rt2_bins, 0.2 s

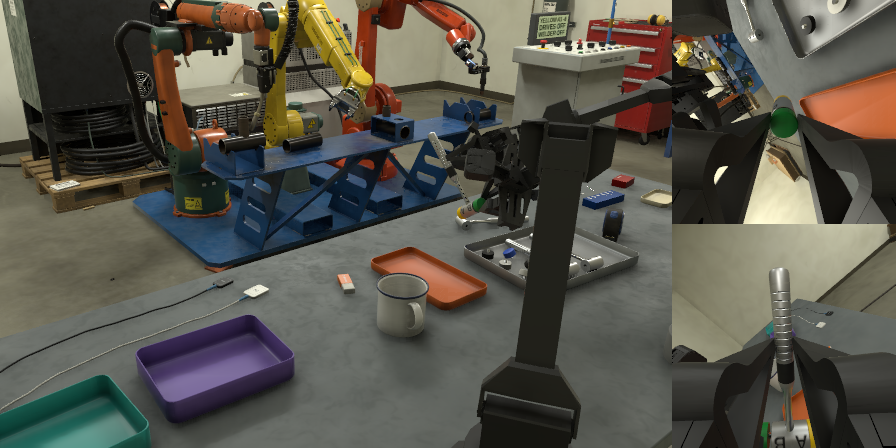R 492 4 224, 28 96 -10, 76 -28 -58, 15. L 399 19 163, 75 -26 -61, -36 62 -70, 24. Camera -165 997 582, 64 -66 -39, -72 -70 1

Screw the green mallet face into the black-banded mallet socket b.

0 128 128 128 128 128 128 235 128 129 128 197 117 72 202
